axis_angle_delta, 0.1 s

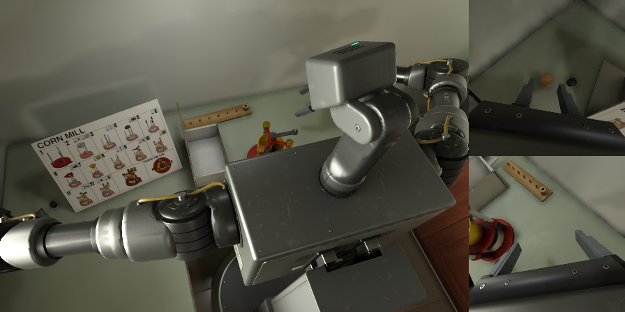R 586 -260 136, 31 54 -79, 87 -50 0, 108. L 395 787 61, 56 32 -76, 50 -87 0, 44. Base. Camera -123 243 1128, 47 -16 -87, -27 -96 2

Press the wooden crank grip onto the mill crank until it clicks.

right position: 0.0 0.0 0.0
left position: 1.0 0.6 -1.4; rotation: 0.03 0.96 0.29 0.1
base: 0.0 0.0 0.0
